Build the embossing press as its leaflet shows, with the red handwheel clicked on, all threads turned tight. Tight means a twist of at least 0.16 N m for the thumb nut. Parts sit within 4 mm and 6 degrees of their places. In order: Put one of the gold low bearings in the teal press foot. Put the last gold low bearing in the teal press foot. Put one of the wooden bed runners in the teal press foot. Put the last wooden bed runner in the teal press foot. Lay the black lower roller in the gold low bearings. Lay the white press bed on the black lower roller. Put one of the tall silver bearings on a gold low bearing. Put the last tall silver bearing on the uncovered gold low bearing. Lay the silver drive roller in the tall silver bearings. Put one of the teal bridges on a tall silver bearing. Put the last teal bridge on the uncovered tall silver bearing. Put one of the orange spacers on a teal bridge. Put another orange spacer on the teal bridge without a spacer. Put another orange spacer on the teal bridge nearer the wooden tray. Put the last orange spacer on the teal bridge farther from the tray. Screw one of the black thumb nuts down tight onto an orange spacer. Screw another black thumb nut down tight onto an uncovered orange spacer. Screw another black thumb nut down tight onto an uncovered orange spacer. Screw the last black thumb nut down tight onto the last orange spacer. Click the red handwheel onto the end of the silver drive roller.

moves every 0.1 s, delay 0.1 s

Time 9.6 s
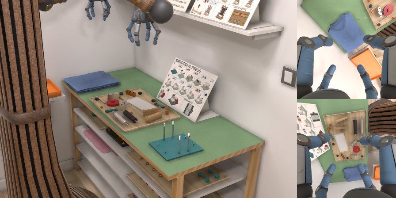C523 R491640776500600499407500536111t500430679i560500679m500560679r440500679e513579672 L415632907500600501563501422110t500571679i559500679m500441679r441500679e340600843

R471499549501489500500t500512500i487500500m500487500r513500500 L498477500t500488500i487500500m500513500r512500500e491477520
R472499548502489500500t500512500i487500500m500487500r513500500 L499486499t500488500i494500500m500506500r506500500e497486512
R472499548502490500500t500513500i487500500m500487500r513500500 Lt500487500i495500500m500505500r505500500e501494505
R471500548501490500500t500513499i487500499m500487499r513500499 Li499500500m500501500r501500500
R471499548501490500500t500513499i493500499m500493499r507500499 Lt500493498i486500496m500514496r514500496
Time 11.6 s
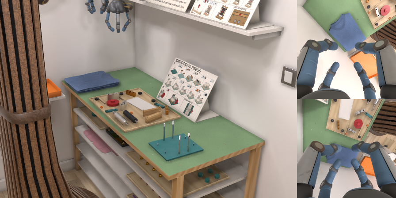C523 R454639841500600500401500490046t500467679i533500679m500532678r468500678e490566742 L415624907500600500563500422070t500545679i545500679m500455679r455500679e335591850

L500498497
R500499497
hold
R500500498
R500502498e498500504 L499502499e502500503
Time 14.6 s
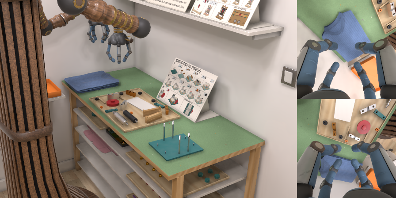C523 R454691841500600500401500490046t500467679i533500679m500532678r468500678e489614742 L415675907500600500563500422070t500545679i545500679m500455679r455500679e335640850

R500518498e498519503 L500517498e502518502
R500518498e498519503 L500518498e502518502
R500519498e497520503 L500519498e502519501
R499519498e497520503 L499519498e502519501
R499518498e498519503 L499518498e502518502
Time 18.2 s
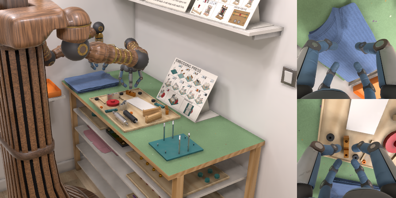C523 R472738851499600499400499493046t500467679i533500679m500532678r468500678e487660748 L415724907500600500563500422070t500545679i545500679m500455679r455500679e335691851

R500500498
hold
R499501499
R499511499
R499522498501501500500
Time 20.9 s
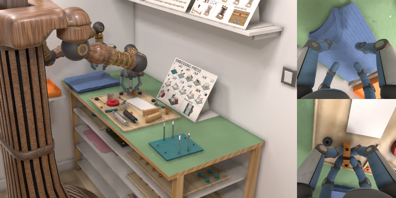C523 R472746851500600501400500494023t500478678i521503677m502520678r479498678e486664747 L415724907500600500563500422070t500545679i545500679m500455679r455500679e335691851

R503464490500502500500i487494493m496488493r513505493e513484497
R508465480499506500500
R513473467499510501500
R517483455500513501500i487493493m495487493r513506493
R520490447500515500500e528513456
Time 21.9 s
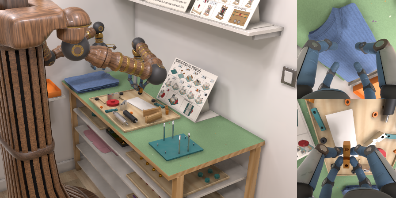C523 R488726811501600502406500534023t500478678i521502677m502521678r479498678e511667711 L415724907500600500563500422070t500545679i545500679m500455679r455500679e335691851

R521494446499516501500e517495452
R521494445499516501500t501510495i487490493m493487493r513508493e516493450
R522494445499516501500e515488449
R521494445499516501500e512487449
R521494445499516501500e505494449
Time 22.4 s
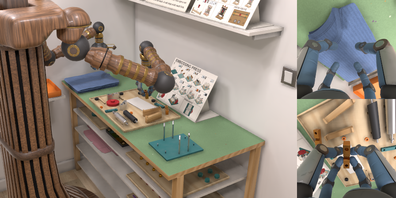C523 R500723781500600502421499561023t500478678i521502678m502521678r479498678e519666682 L415724907500600500563500422070t500545679i545500679m500455679r455500679e335691851

R521494445499516500500t501510495m492487493e503492449
R521494445499516500500e503483448
R521494445499516501500e498487448
R521494446499516501500t501510495m491488493r513509493e492496449
R521495446499516501500e488499450
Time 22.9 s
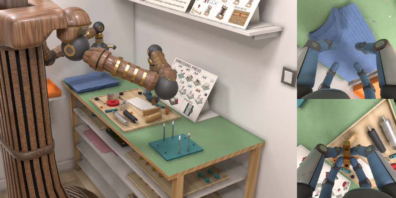C523 R512720751501600501443499582023t500478678i521502678m502521678r479498678e520661650 L415724907500600500563500422070t500545679i545500679m500455679r455500679e335691851

R521494446499516501500
R520494445499516500500
R520495446499516500500
R520496446499516500500t501510495m490488494r513510493
R521496447499515500500e477497459
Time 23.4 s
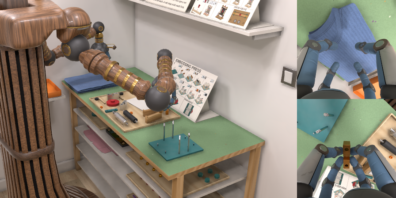C523 R523718721500600501472499596023t500478678i521502677m502521678r479499678e510662621 L415724907500600500563500422070t500545679i545500679m500455679r455500679e335691851

R521496447500515500500e476496462
R520496447499516500500e475497464
R520497446499516500500e475497468
R520497447499516500500t501510495m490487493e475497471
R520498447500516500500e475497474
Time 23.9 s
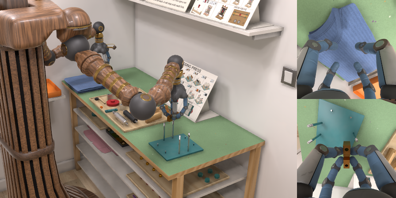C523 R535717691500600501502499600023t500478678i521502677m502521678r479499678e495661598 L415724907500600500563500422070t500545679i545500679m500455679r455500679e335691851

R520498448500515500500e476497477
R519499450499515500500e479497481
R514503460499512500500e484499487
R508510476499507499500t501510495e490503494
R503511490499503499500t501510495
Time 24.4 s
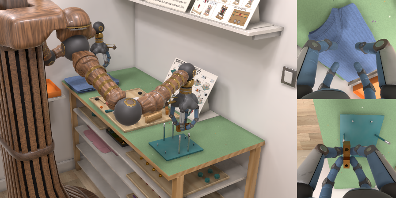C523 R545718666500600501528499596023t500478678i521502677m502521678r479499678e481660585 L415723907500600500563500422070t500545679i545500679m500455679r455500679e335690851

Rt501510495
R499499500t501510494
Rt501510494
Rt501510495
Rt501510495
Rt501510495
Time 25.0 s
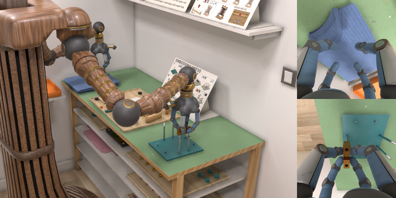C523 R546721664500600500529500596023t500478678i521502677m502521678r479499678e479661585 L415723907500600500563500422070t500545679i545500679m500455679r455500679e335690851

R498498501t501510495
Rt501510495
R498498501t501510495
Rt501510494
Rt502510494
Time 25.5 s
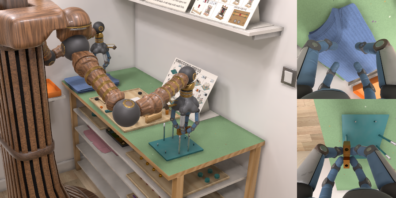C523 R546721665500600500529500596023t500478678i521502677m502521678r479499678e479661585 L415724907500600500563500422070t500545679i545500679m500455679r455500679e335690851

Rt502510494
R499500500t502510495
R500503501500499499500t502510495
R500505501t502510495
R499504500t502510495
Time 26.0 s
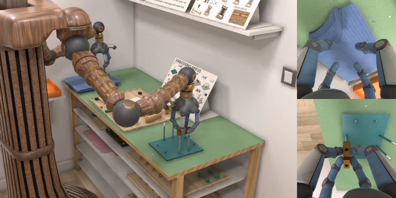C523 R546722665501600500528500596023t500478678i521502677m502521678r479499678e479662585 L415723907500600500563500422070t500545679i545500679m500455679r455500679e335690851

R498502500t502510495
Rt502510495
Rt502510495
R499498499t502511495
R499499499t502511494
R499503500t502510494
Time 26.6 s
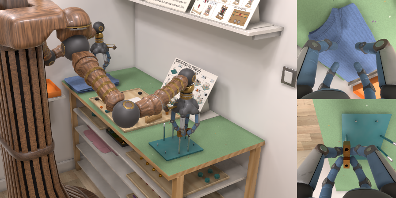C523 R546724665501600500528500596023t500478678i521502677m502521678r479499678e479663585 L415723907500600500563500422070t500545679i545500679m500455679r455500679e335690851

R498508500t502510494
R499510500t502510494
R499509499t502510495
R498505500t502510495
R498500500t502510495
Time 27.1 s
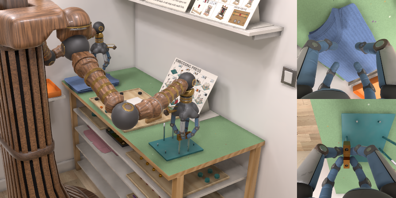C523 R546729665501600500528500596023t500478678i521502677m502521678r479499678e478665586 L415724907500600500563500422070t500545679i545500679m500455679r455500679e335690851

Rt502510494
Rt502510494
R498499500t502510495
R498506500t502510495
R499515500t502510495
R499522500t502510494
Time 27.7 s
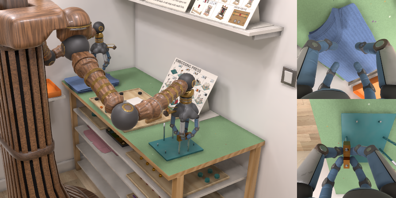C523 R546730665501600500528499596023t500478678i521502677m502521678r479499678e477666586 L415723907500600500563500422070t500545679i545500679m500455679r455500679e335690851

R498525499t502510495e498509504
R498525500t502510495e498509504
R498524500t502510495e498511505
R499520500t502510494e499509505
R499514500t502510494e500506504
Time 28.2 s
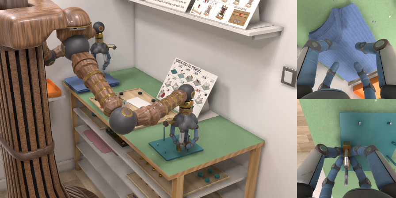C523 R546745665501600500528500596023t500478678i521502677m502521678r479499678e475672588 L415724907500600500563500422070t500545679i545500679m500455679r455500679e335691851

R498506500t502510495
Rt502510495
Rt502510495
Rt502510494
R499499500t501508496i490492495m493490495r510507495
R499498500t500503499i497497499m497496499r503503499
R499497500t500499500i501500500m500501500r499500500
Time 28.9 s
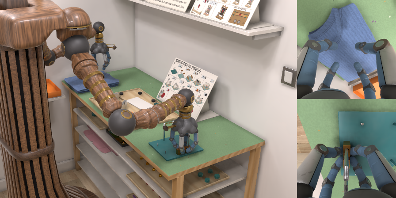C523 R546749665501600500528500596024t500478678i521502678m502521678r479499678e474674589 L415723907500600500563500422070t500545679i545500679m500455679r455500679e335690851

R499496500t500499500i501500500m500501500r499500500
R498494500t500498499i502499499m499502499r498501499
R498486500t500498499i502499499m499502499r498501499
R499477500t500495500i506499500m499507500r493501500
R499468500t500492501i508498501m499508501r490501501
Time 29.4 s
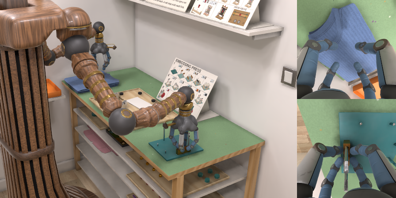C523 R546744665501600500528500596030t500475678i524502677m502524678r476499678e475672588 L415723907500600500563500422070t500545679i545500679m500455679r455500679e335690851

R499463499t500494501m499507501r492501501
R500461499m499504501e510481496
R498461500t500499500m499502500e510481497
R489464502500499501500e506485496
R480470508500497501500i501500500e504484494
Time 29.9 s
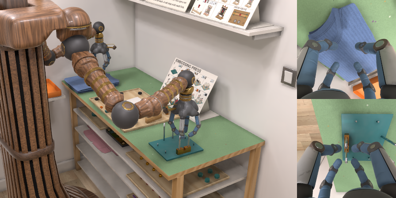C523 R545724665501600500528499596045t500468679i532500678m501532679r467500679e478664585 L415723907500600500563500422070t500545679i545500679m500455679r455500679e335690851

R473483525500492500500e514476499
R472496542500487500500e524483511
R479502552500485501500e533496525
R487502557500484501500
R492501559501484501500
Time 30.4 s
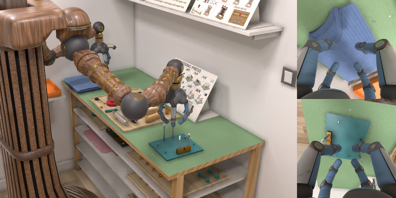C523 R533719685501600500508500600045t500467679i533500678m500532679r467500679e487656589 L415724907500600500563500422070t500545679i545500679m500455679r455500679e335690851

R495501558501485501500
R497501557501485500500
R498501558501485500500e535498549
R498500558500485500500e533497552
R498500558501485499500e529497554
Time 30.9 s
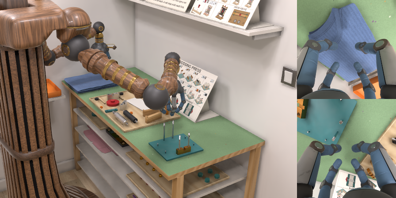C523 R531719718500600500478500598046t500467679i533500678m500532679r467500679e508656614 L415723907500600500563500422070t500545679i545500679m500455679r455500679e335691851

R498501558501486499500e525497554
R499501558501486500500e522497556
R499501558501485500500e518497556
R499500557501485499500e515495557
R499500557501485499500e511495556
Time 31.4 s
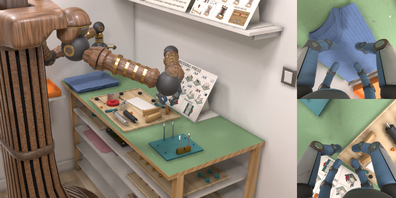C523 R531721752499600499451500587046t500467679i533500678m500532679r467500679e522654645 L415724907500600500563500422070t500545679i545500679m500455679r455500679e335691851

R499502557501485499500e507496557
R499508553501487499500e503498553
R499516546501488499500e499503547
R500526533502491499500e494516535
R500532521502495499500e491523523
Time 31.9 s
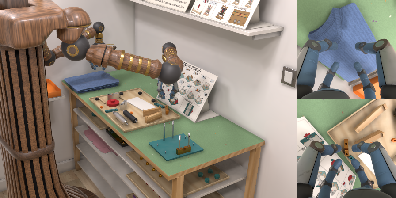C523 R530726781500600499430500571046t500467679i533500678m500532679r467500679e525652675 L415724907500600500563500422070t500545679i545500679m500455679r455500679e335691851

R501531509501497499500e492519513
R501525502e494514506
R501513499e497507502
R501503498
hold
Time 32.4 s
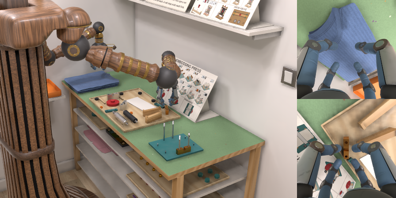C523 R530739786500600500427500569046t500467679i533500678m500533679r467500679e522660682 L415724907500600500563500422070t500545679i545500679m500455679r455500679e335691851

hold
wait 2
R500500498
R501500497
hold
hold
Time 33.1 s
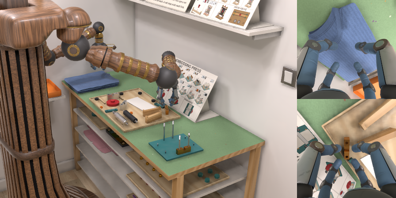C523 R531739785500600500427500569046t500467679i533500678m500533679r467500679e522660681 L415724907500600500563500422070t500545679i545500679m500455679r455500679e335691851

hold
R499510499
R498521499
R498523499
R499519499
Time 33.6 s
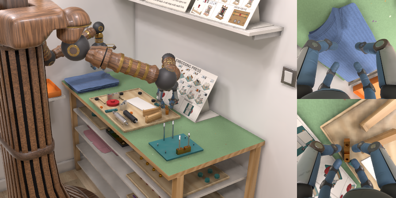C523 R531742785500600500427500569046t500467679i533500678m500533679r467500679e521663682 L415724907500600500563500422070t500545679i545500679m500455679r455500679e335691851

R500510499501500500500
hold
hold
hold
Rt500502500i498500500m500498500r502500500
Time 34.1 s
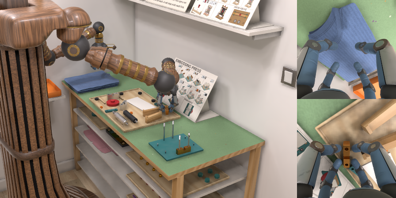C523 R530749785500600500427500569046t500467679i533500678m500533679r467500679e519666682 L415724907500600500563500422070t500545679i545500679m500455679r455500679e335691851

Rt500504500i496500500m500496500r505500500
Rt500504500m500496500
Rt500504500i496500500m500495500r505500500
Rt500504500i496500500m500495500r505500500
Rt500504500i496500500m500495500r505500500
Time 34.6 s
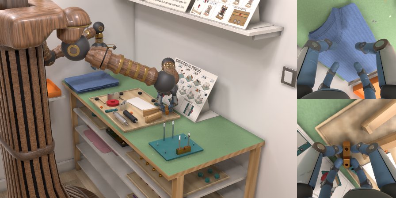C523 R530749785500600500427500569036t500472679i528500679m500528679r472500679e519666682 L415724907500600500563500422070t500545679i545500679m500455679r455500679e335691851

Rt500504500i496500500m500495500r505500500
Rt500505500i496500500m500495500r505500500
Rt500499500i495500500m499500500r500500499
Rt500502499i497499499m499495498r504501498
Rt500507496i491499495m499489494r510501494
Rt500511495i488499493m499485492r515501493
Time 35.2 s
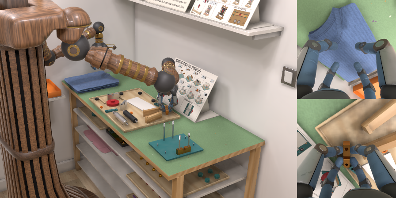C523 R530749785500600500427500569030t500475679i524501679m501524679r476499679e519666682 L415724907500600500563500422070t500545679i545500679m500455679r455500679e335691851

R500498499
R500488499i489498494
R500477498i489496494m497488494r511503495e505488501
R500468497t500508495i487496493m496486493r512504494e507483500
R500462495500501500500t500509495r513504493e507483498
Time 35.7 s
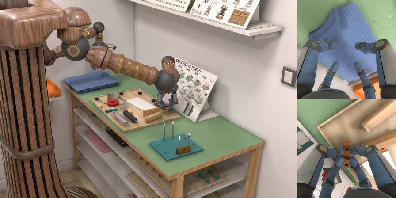C523 R530745785500600500427500569024t500478678i522502678m502521678r480498678e521663681 L415724907500600500563500422070t500545679i545500679m500455679r455500679e335691851

R499461486500505500500i487495493r513505493e506486489
R499463474500509500500e506488478
R499470458500514501500e503495464
R499478446500519501500e499501453
R499483442500521501500e495504448
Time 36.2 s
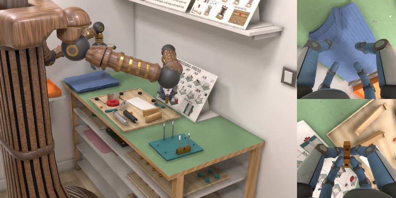C523 R530725774501600501438500578023t500478678i522502677m502521678r480498678e524656669 L415724907500600500563500422070t500545679i545500679m500455679r455500679e335691851

R498485441499521501500i487494493m495486493r512506494e492505450
R498487440499521501500e489505450
R498489440499521501500e485505449
R498491440499522501500i487493493r513507494e482504449
R498492440499522501500e484488447
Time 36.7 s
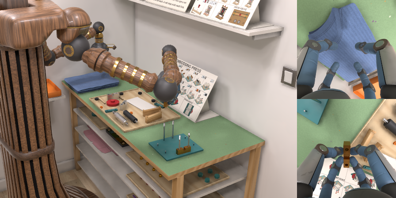C523 R529718742501600501473499596023t500478678i522502677m502521678r480498678e518659638 L415724907500600500563500422070t500545679i545500679m500455679r455500679e335691851

R498494439499522501500e482484447
R497496439499522501500e475493449
R497498441499521501500i487492493m494486493r512508493
R498500446499519501500
R499507463500514501500
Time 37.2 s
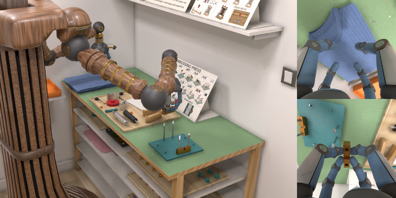C523 R528715709501600501515499599023t500478678i522502677m502521678r480498678e504656607 L415723907500600500563500422070t500545679i545500679m500455679r455500679e335691851

R499513480500508501500
R499510492
hold
Ri487491492m493486492r512509493
hold
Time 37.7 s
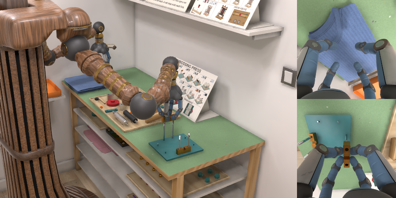C523 R528720698500600501529499596023t500478678i522502678m502521678r480498678e495660599 L415724907500600500563500422070t500545679i545500679m500455679r455500679e335691851

hold
hold
hold
R498498500t501509495i487490493m492486492
hold
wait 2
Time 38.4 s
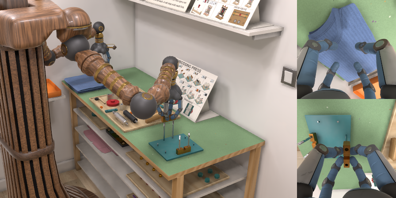C523 R528719698500600501529499596023t500478678i522501677m502521678r480498678e495660599 L415724907500600500563500422070t500545679i545500679m500455679r455500679e335691851

R499502500500500499500
R499505500
R499506500t501509495m491486493r512510493
R499505500
R499503499
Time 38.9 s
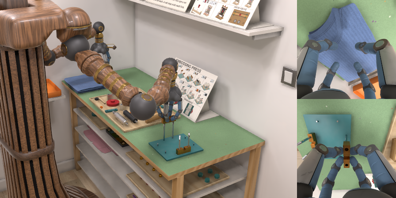C523 R528722698500600501529499596023t500478678i522501677m502521678r480498678e495661599 L415724907500600500563500422070t500545679i545500679m500455679r455500679e335691851

hold
hold
hold
R498503500
R498509500t501509495m490486492
R499511499
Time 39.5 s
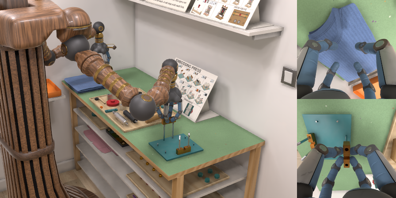C523 R528723698500600501529499596024t500478678i522501677m502521678r479499678e494662599 L415724907500600500563500422070t500545679i545500679m500455679r455500679e335691851

R499510499
hold
R498501500
hold
hold
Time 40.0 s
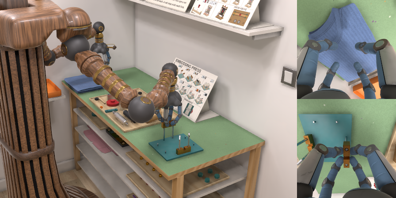C523 R528728698500600501529499596024t500478678i522501677m502521678r479498678e493664599 L415724907500600500563500422070t500545679i545500679m500455679r455500679e335691851

R499506499e502499502
R499515499
R499522499
R499525500
R498526499
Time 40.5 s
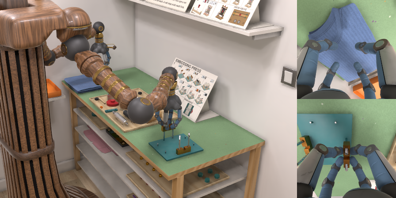C523 R528735698500600501529499596024t500478678i522501677m502521678r479498678e492666599 L415724907500600500563500422070t500545679i545500679m500455679r455500679e335691851

R498525499
R499520499
R499514500
R499507500
Rt501510495
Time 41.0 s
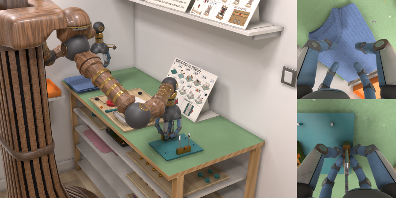C523 R528747698500600501529499596024t500478678i522501677m502521678r479498678e489672601 L415724907500600500563500422070t500545679i545500679m500455679r455500679e335691851

R499499499t501510495
Rt501510495
R499500499t501507497i490493495m493489495r509507496
R499499499t500502499i497497499m497496499r503503499
R499498499t500499500i501500500m500501500r499500500
R499497499t500499500r499500500
R499495500t500498499i502499499m499502499r498500499
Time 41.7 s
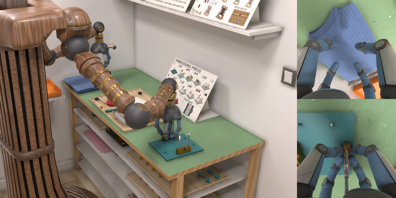C523 R528748698501600501529499596025t500477678i523502678m503522678r479498678e489672600 L415724907500600500563500422070t500545679i545500679m500455679r455500679e335691851

R499488500t500498499i502499499m499502499r498501499
R499479500t500494500i506499500m499507500r493501500
R499471499t500492501i508499501m499509501r491501501e509485500
R499465500t500494501m498507501r492501501
R500463500i504499501r495501501
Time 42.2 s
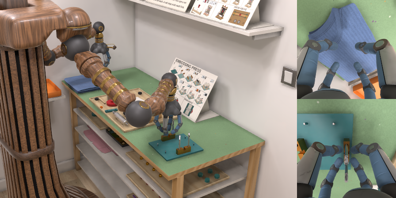C523 R528739698501600501529499596039t500470678i529501677m502529678r472499678e491668600 L415723907500600500563500422070t500545679i545500679m500455679r455500679e335690851

R499463501
R497465508499499500500
R494469518499498500500
R489482534500496500500
R485497547500495500500e530500540
